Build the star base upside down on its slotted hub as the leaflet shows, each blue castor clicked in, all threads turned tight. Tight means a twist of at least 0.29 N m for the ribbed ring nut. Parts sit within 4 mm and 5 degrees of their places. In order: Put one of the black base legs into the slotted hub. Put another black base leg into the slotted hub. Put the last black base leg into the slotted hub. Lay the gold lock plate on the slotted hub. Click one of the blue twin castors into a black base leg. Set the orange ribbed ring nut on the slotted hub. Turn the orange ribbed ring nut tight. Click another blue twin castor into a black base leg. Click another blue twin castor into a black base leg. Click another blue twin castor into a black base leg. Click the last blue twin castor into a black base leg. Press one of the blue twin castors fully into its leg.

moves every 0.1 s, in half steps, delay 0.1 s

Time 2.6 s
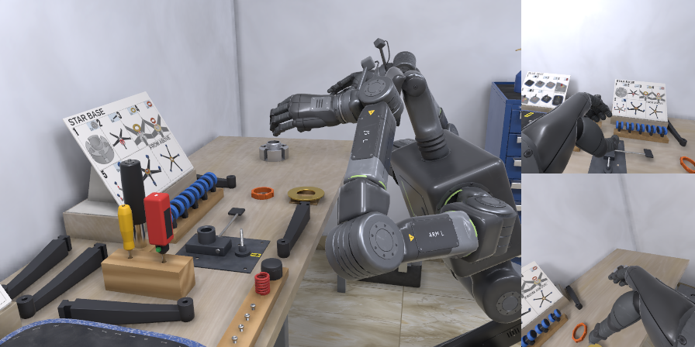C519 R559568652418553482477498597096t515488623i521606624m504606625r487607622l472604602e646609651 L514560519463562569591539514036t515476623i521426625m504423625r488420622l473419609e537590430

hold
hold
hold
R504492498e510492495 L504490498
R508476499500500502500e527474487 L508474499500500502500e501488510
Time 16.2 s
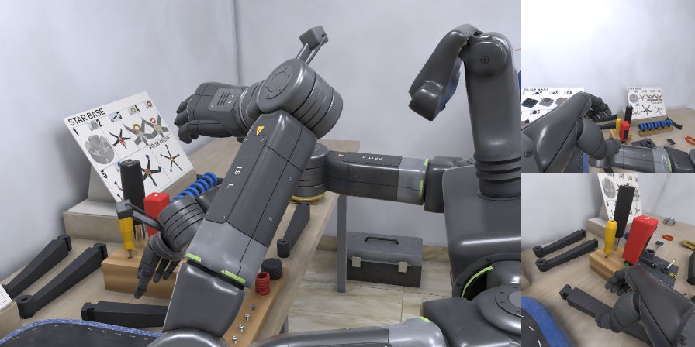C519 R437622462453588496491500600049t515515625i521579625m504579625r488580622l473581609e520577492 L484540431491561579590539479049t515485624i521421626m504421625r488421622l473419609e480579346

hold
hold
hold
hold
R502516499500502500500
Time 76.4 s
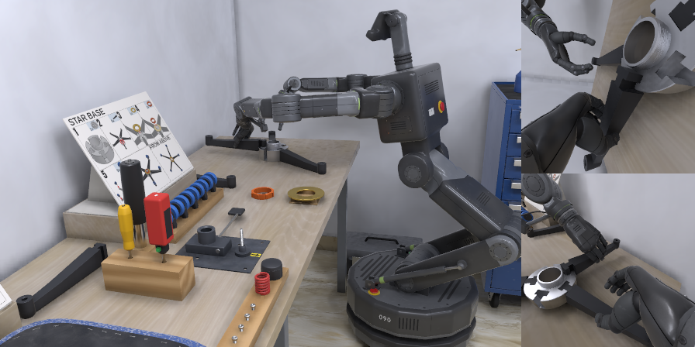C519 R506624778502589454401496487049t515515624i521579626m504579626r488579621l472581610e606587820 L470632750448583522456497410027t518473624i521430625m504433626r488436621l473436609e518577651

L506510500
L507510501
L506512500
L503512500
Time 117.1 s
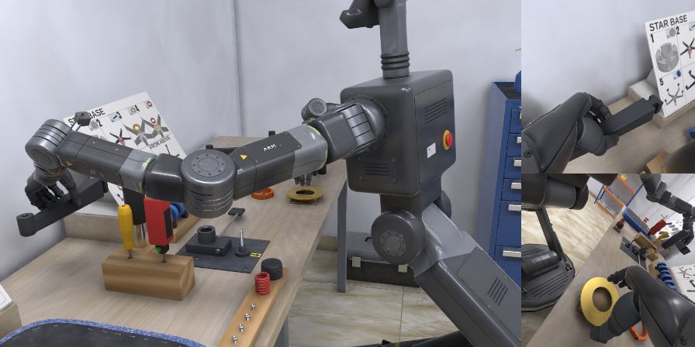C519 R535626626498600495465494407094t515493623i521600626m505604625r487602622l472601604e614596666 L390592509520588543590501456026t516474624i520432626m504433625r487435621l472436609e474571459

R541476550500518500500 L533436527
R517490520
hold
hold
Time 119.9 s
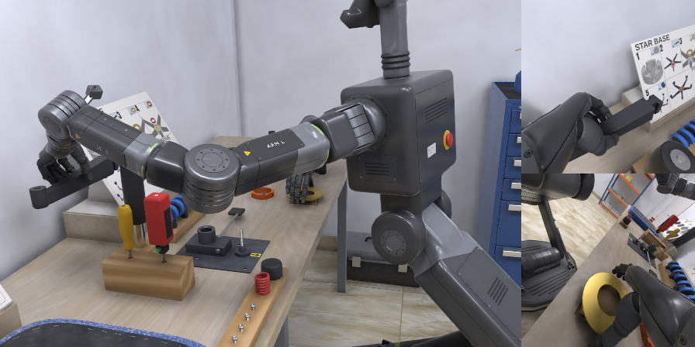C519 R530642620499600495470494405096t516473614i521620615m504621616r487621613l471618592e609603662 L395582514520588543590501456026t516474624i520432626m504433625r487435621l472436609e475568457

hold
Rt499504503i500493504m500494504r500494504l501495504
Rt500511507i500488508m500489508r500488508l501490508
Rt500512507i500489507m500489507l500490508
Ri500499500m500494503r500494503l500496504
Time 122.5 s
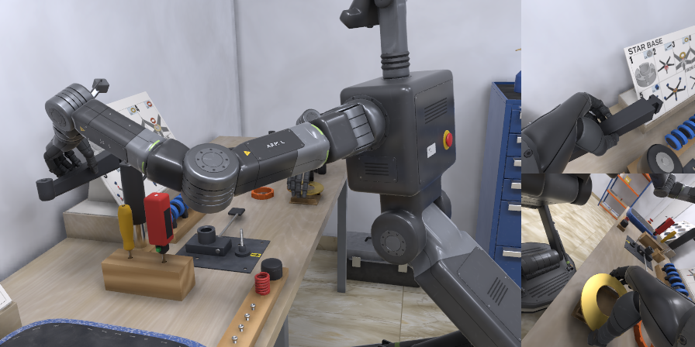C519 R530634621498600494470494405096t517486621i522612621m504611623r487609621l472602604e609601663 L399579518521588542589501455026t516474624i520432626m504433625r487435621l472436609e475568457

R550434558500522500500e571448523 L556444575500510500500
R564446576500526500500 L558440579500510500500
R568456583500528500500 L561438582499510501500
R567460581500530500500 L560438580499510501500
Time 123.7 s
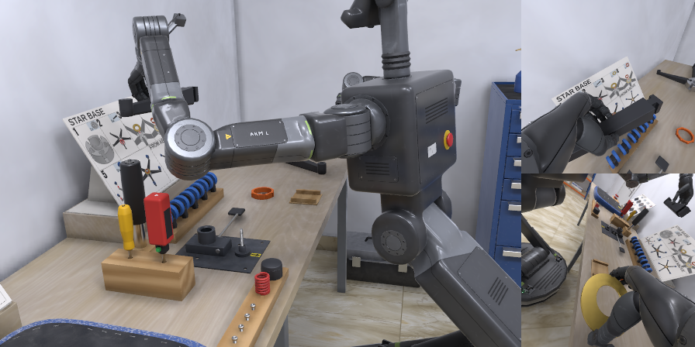C519 R559612655496600495433493426096t517486621i522612621m504611623r487609621l472602604e649572663 L437550569528590534577501436026t516474624i520431626m504433625r487435621l472436609e463562482

R501496499 L566498591499510501500
L567498590500512500500
L567496590500512500500e492486568
L568496588499512501500
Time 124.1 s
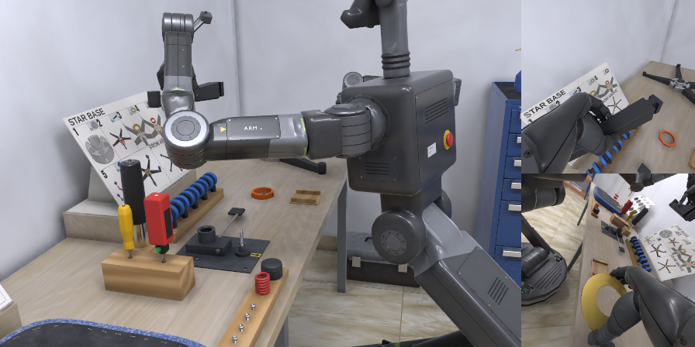C519 R559612655496600495433493426096t517486621i522612621m504611623r487609621l472602604e650571663 L452550589530590531571500430026t516474624i520431626m504433625r487435621l472436609e460561496

L566496589499512501500
L566498589501512501500
L566506589501510501500
L564514587500510500500
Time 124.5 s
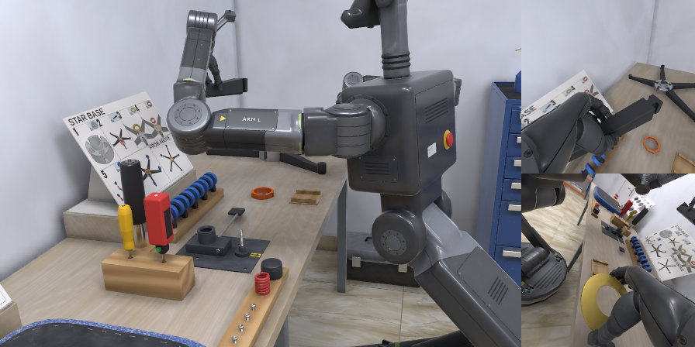C519 R559612655496600495433494426096t517486621i522612621m504611623r487609621l472602604e650571663 L466550608532591528565501424026t516474624i520431626m504433625r487435621l472436609e460557512

L561530582499510501500
L558546576500510503500
L553562569501510501500
L550570567500508500500e515530546
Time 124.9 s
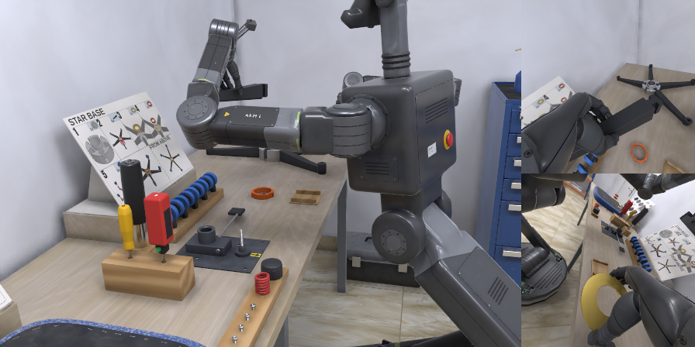C519 R559612655496600495433493426096t517486621i522612621m504611623r487609621l472602604e650571663 L479558625533591524559501419026t516474624i520431626m504433625r487435621l472436609e463559528

L547572564500508500500
L549572563501508501500
L549576563501508501500
L546572563501508501500
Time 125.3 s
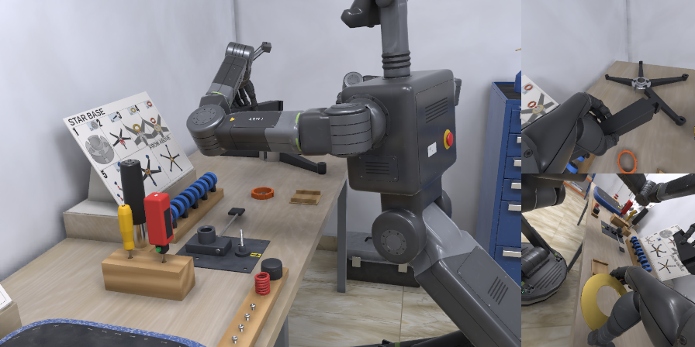C519 R559612655496600495433493426096t517486621i522612621m504611623r487609621l472602604e650571663 L490575639534592522553500415026t516474624i520431626m504433625r487435621l472436609e468566538

L547572561500508500500
L546570560500508500500
L543564554501506501500
L538556548501506501500
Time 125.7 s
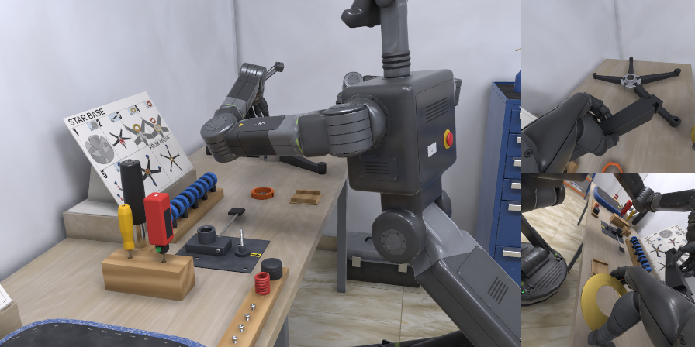C519 R559612655496600495433493426096t517486621i522612621m504611623r487609621l472602604e650571663 L500591653535592519548500412026t516474624i520431626m504433625r487435621l472436609e474574548

L532546539e527512535
L524536533500504500500
L517524523
L512516514501502501500
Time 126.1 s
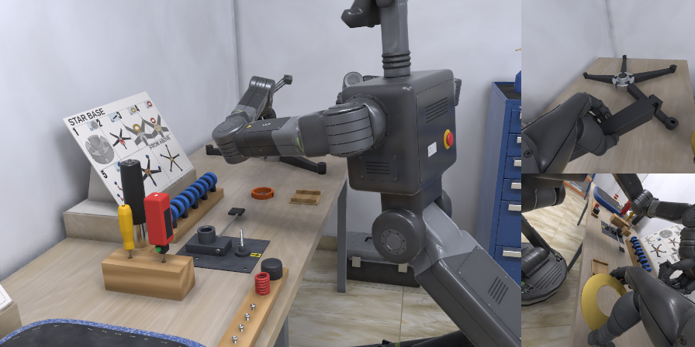C519 R559612655496600495433493426096t517486621i522612621m504611623r487609621l472602604e650571663 L507601661535592518545500411026t516474624i520431626m504433625r487435621l472436609e480577555

L506508505
L503500500
hold
L501494496
hold
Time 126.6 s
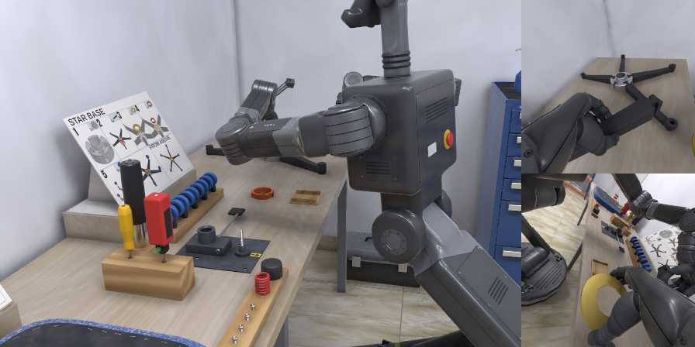C519 R559612655496600495433493426096t517486621i522612621m504611623r487609621l472602604e650571663 L508603663535592518545501411026t516474624i520431626m504433625r487435621l472436609e482579557

hold
R501496496
R500496494 L498494496
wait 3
B501498501
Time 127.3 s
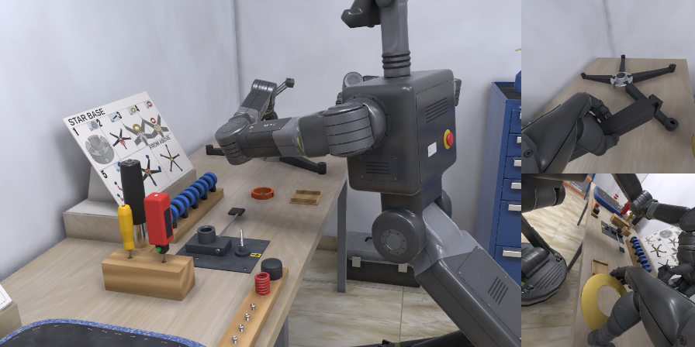C519 R559612655496600495433493426096t517486621i522612621m504611623r487609621l472602604e650571663 L508603663535592518545501411026t516474624i520431626m504433625r487435621l472436609e482579557

B503492505
B506483512
L501498501 B509474518
B511466522
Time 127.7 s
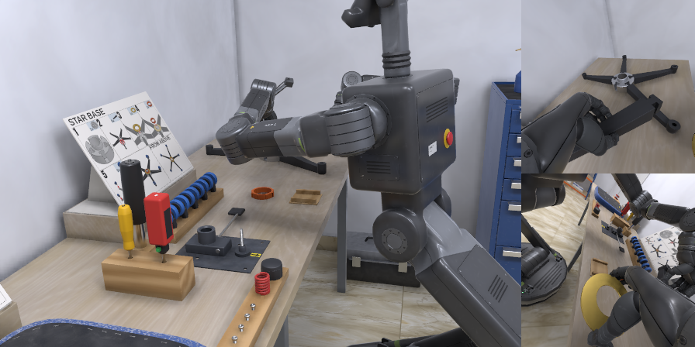C519 R558612658496600495434494425096t517486621i522612621m504611623r487609621l472602604e649571668 L507602664534592519546501411026t516474624i520431626m504433625r487435621l472436609e483578559

L501498501 B514460526
B517454531
B519448535
R499498499 B519445537
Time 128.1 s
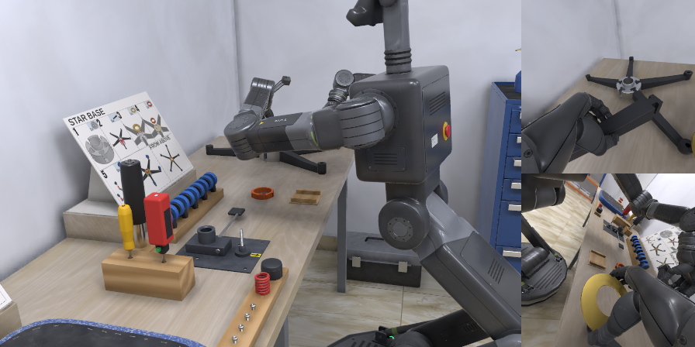C519 R555612673496600495441493420096t517486621i522612621m504611623r487609621l472602604e644571690 L503603675533592522553501415026t516474624i520431626m504433625r487435621l472436609e487578568

B520444538
L501494494500500500500 B521443538
B521445537
B520446536
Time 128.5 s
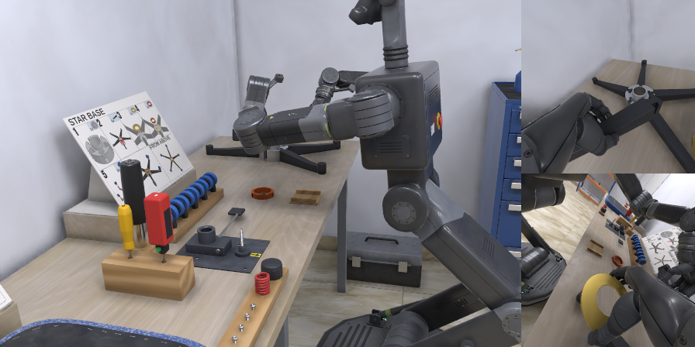C519 R547612694497600494450493414096t517486621i522612621m504611623r487609621l472602604e634571721 L496603690530592525562501422026t516474624i520431626m504433625r487435621l472436609e492579581

B518451533
B515457529
L503494493 B513463525
B511469521
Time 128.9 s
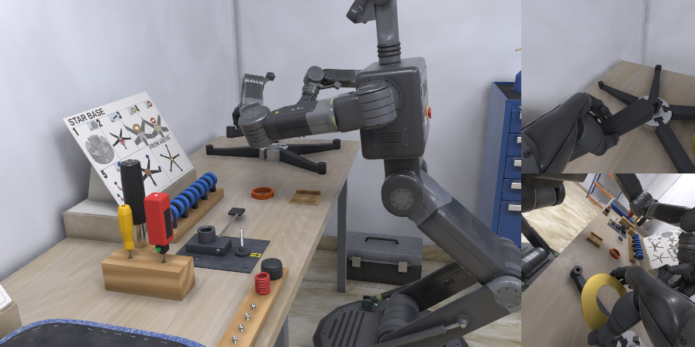C519 R539612712498600494459493409096t517486621i522612621m504611623r487609621l472602604e622571747 L488603703528592527570500429026t516474624i520431626m504433625r487435621l472436609e495578594

B507478515
B504486509
hold
hold
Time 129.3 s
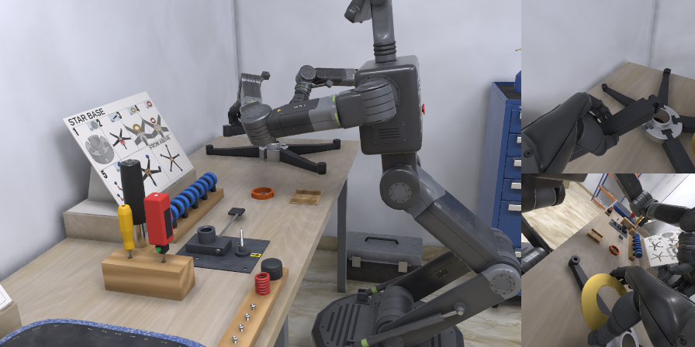C519 R534612719498600494464493407096t517486621i522612621m504611623r487609621l472602604e616571759 L483603708526592529574500432026t516474624i520431626m504433625r487435621l472436609e497579600

hold
hold
hold
hold
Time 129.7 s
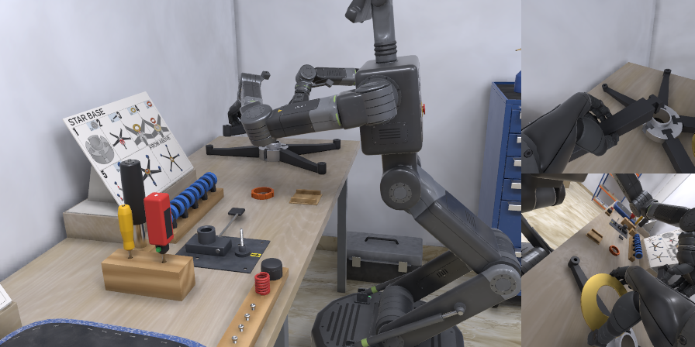C519 R534612719498600494464494407096t517486621i522612621m504611623r487609621l472602604e616571759 L483603707526592529574501432026t516474624i520431626m504433625r487435621l472436609e497579600

hold
hold
hold
hold
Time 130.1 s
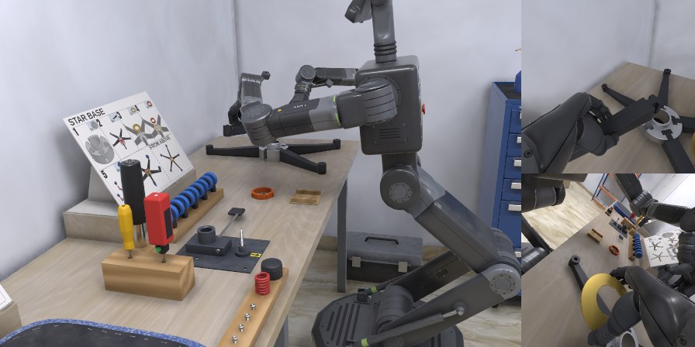C519 R534612719498600494464493407096t517486621i522612621m504611623r487609621l472602604e616571759 L484603708526592529574500432026t516474624i520431626m504433625r487435621l472436609e497578600

L501500497
L503516496
L502536495
L503552492
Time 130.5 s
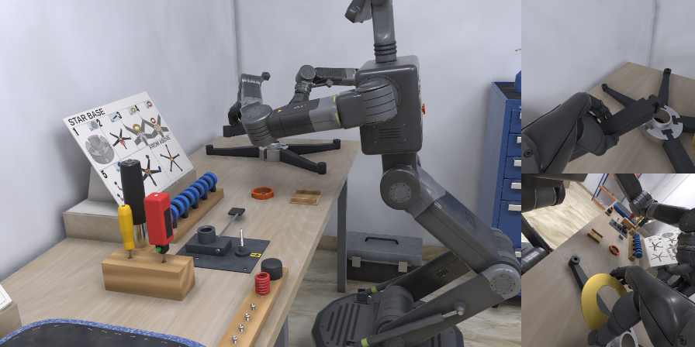C519 R534612719498600494464493407096t517486621i522612621m504611623r487609621l472602604e616571759 L484604708526592529574501432026t516474624i520431626m504433625r487435621l472436609e497579600

L503560492
L503554494
L502544495
L502532495
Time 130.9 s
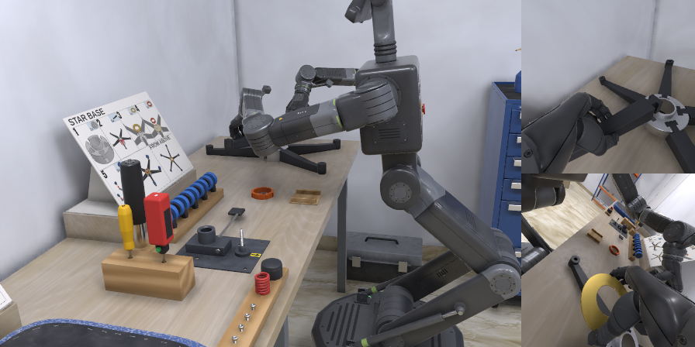C519 R534612719498600494464493407096t517486621i522612621m504611623r487609621l472602604e616571759 L484617707526592529573500432026t516474624i520431626m504433625r487435621l472436609e498587598

L500520496
L500508496
hold
hold
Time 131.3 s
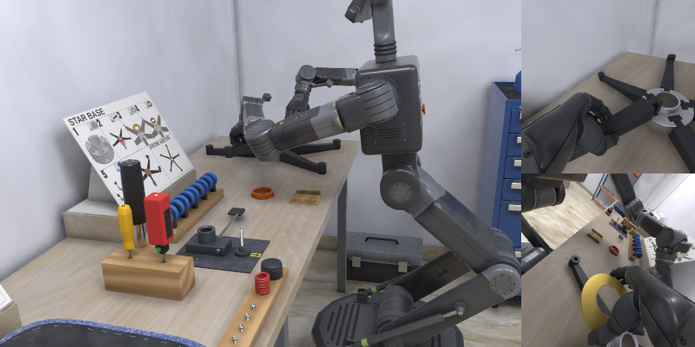C519 R534612719498600494464493407096t517486621i522612621m504611623r487609621l472602604e616571759 L484622707526592529574501432026t516474624i520431626m504433625r487435621l472436609e499590597

L504496498
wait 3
L501502497503502501500
L501510497
L498510496503502501500
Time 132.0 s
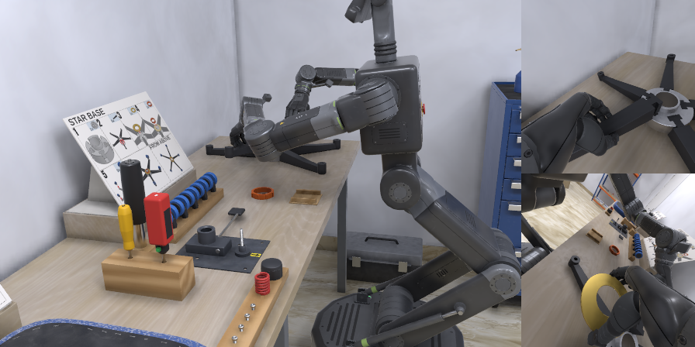C519 R534612719498600494464493407096t517486621i522612621m504611623r487609621l472602604e616571759 L484623707526592529573501432026t516474624i520431626m504433625r487435621l472436609e499590597

L501506497
L501502497
L501502497
L502500499
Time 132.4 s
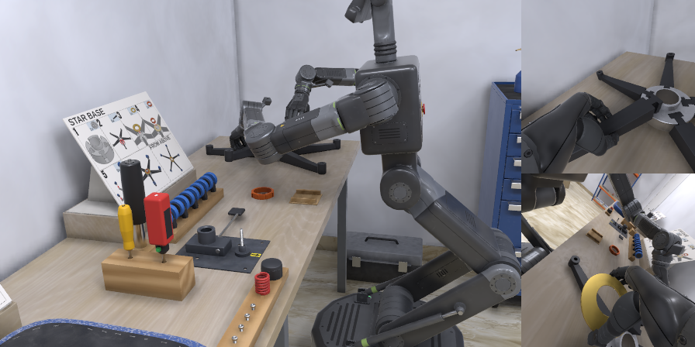C519 R534612719498600494464493407096t517486621i522612621m504611623r487609621l472602604e616571759 L484625707526592530573502431026t516474624i520431626m504433625r487435621l472436609e500592597

L504500498
L504498500
hold
L503496501
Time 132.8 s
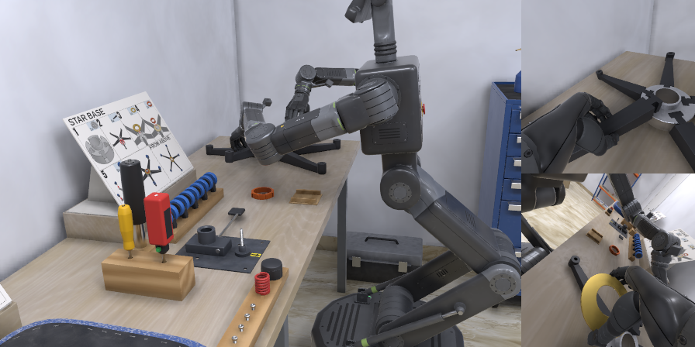C519 R534612719498600494464493407096t517486621i522612621m504611623r487609621l472602604e616571759 L484626707526592530573502431026t516474624i520431626m504433625r487435621l472436609e500592597

L503498501
L502500499502500499500e498496501
L504504498
L503504496502500499500
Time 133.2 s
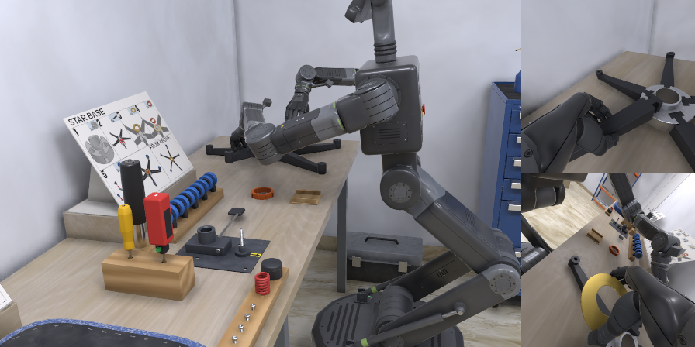C519 R534612719498600494464493407096t517486621i522612621m504611623r487609621l472602604e616571759 L484627707526592530573502431026t516474624i520431626m504433625r487435621l472436609e500592597

L500504496504500498500
L501506497
L501508497502500499500
hold
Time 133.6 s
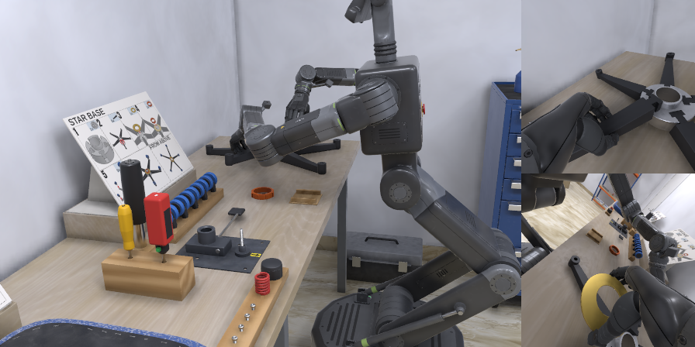C519 R534612719498600494464493407096t517486621i522612621m504611623r487609621l472602604e616571759 L484629707527591532573502431026t516474624i520431626m504433625r487435621l472436609e500593596

hold
hold
hold
hold
L501502497499500503500
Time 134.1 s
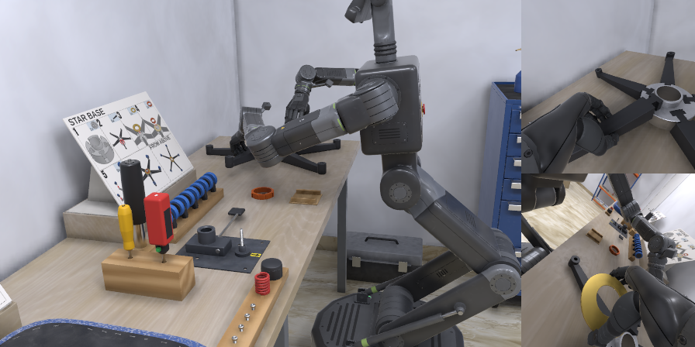C519 R534612719498600494464493407096t517486621i522612621m504611623r487609621l472602604e616571759 L484630707528591532573502431026t516474624i520431626m504433625r487435621l472436609e500594596

L501508497497500504500
L504512498
L504512500
L504512498
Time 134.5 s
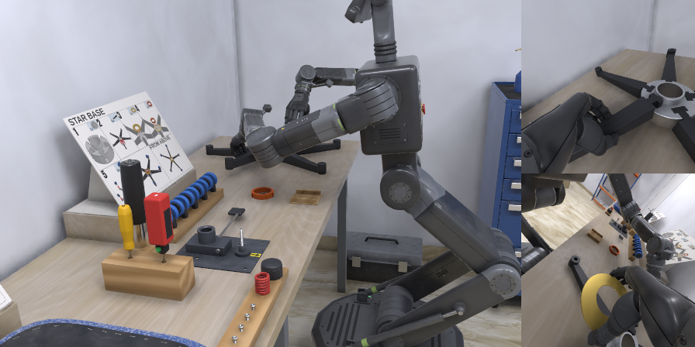C519 R534612719498600494464493407096t517486621i522612621m504611623r487609621l472602604e616571759 L484632707526591531573503431026t516474624i520431626m504433625r487435621l472436609e501594596

L501510497
L502512499
L503512501
L504510498502500499500
